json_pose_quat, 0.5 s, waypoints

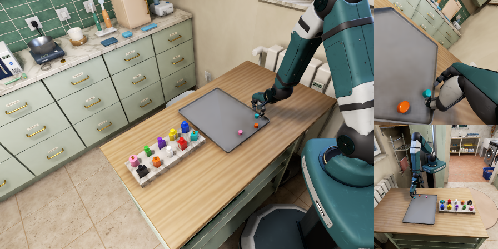R 197 -458 804, -4 -2 -100, 34 -94 0, 22, tips 15 21 124, 15 73 125, 7 43 74. Base. Camera 438 335 1550, 9 -69 -72, -100 -4 -9
{"arm": {"position": [0.197, -0.458, 0.804], "rotation": [0.004, 0.984, 0.174, -0.023], "gripper": 0.022, "thumb": [0.015, 0.021, 0.124], "index": [0.015, 0.073, 0.125], "middle": [0.007, 0.043, 0.074]}, "base": [0.000, 0.000, 0.000]}

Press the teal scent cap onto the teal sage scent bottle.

{"arm": {"position": [0.197, -0.459, 0.784], "rotation": [0.004, 0.985, 0.171, -0.021], "gripper": 0.013, "thumb": [0.015, 0.027, 0.124], "index": [0.015, 0.065, 0.125]}}
